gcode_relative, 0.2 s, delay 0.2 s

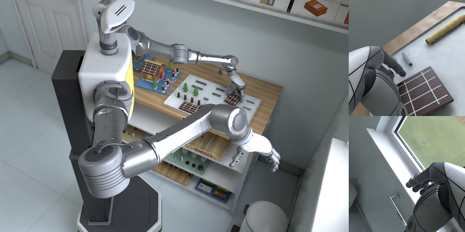R 543 -444 495, 0 0 -100, 100 0 0, 104, tips 9 -10 133, 25 112 135, 7 113 135, -11 113 131. L 722 429 28, -9 -11 -99, -78 62 0, 60, tips 10 1 134, 17 -103 135, 7 -47 80, -11 -43 71. Base. Camera 251 -1039 1265, 5 72 -69, 100 -3 4

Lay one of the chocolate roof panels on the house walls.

T1 G91 G1 X-0.4 Y0.0 Z0.2
T2 G91 G1 X0.7 Y-0.1 Z-0.7 A0.0 B0.0 C0.0 S60.6
